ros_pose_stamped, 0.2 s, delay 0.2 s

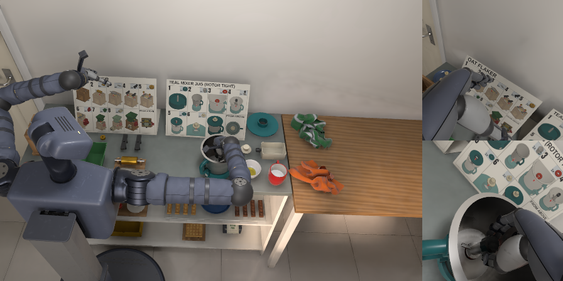R 460 -491 125, -1 -1 -100, 96 28 -1, 28, tips 15 26 124, 24 69 126, 6 70 125, -10 40 66, -22 39 60. L 569 26 450, 47 -59 -66, -67 -72 17, 96, tips 15 12 123, 21 -106 124, 4 -106 125, -13 -107 122, -28 -104 102. Base. Camera -536 -444 1460, 63 0 -78, 5 -100 5
right_pose: {position: {x: 0.4601, y: -0.4910, z: 0.1254}, orientation: {x: -0.598, y: -0.801, z: 0.007, w: 0.001}}
right_gripper: {position: 0.0277}
right_thumb: {thumb_x: 0.0147, thumb_y: 0.0263, thumb_z: 0.1244}
right_index: {index_x: 0.0237, index_y: 0.0685, index_z: 0.1257}
right_middle: {middle_x: 0.0062, middle_y: 0.0696, middle_z: 0.1254}
right_ring: {ring_x: -0.0097, ring_y: 0.0402, ring_z: 0.0660}
right_little: {little_x: -0.0216, little_y: 0.0390, little_z: 0.0597}
left_pose: {position: {x: 0.5690, y: 0.0259, z: 0.4497}, orientation: {x: 0.861, y: -0.298, z: 0.349, w: 0.220}}
left_gripper: {position: 0.0960}
left_thumb: {thumb_x: 0.0150, thumb_y: 0.0120, thumb_z: 0.1231}
left_index: {index_x: 0.0211, index_y: -0.1056, index_z: 0.1242}
left_middle: {middle_x: 0.0040, middle_y: -0.1062, middle_z: 0.1253}
left_ring: {ring_x: -0.0126, ring_y: -0.1069, ring_z: 0.1215}
left_little: {little_x: -0.0282, little_y: -0.1044, little_z: 0.1022}
base: {forward: 0.0000, left: 0.0000, turn_left: 0.000}

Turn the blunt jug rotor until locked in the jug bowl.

right_pose: {position: {x: 0.4601, y: -0.4914, z: 0.1248}, orientation: {x: -0.607, y: -0.794, z: 0.007, w: 0.001}}
right_gripper: {position: 0.0106}
right_thumb: {thumb_x: 0.0158, thumb_y: 0.0350, thumb_z: 0.1223}
right_index: {index_x: 0.0227, index_y: 0.0614, index_z: 0.1237}
right_middle: {middle_x: 0.0061, middle_y: 0.0645, middle_z: 0.1239}
right_ring: {ring_x: -0.0097, ring_y: 0.0402, ring_z: 0.0612}
right_little: {little_x: -0.0201, little_y: 0.0390, little_z: 0.0554}
left_pose: {position: {x: 0.5692, y: 0.0258, z: 0.4496}, orientation: {x: 0.861, y: -0.298, z: 0.349, w: 0.220}}
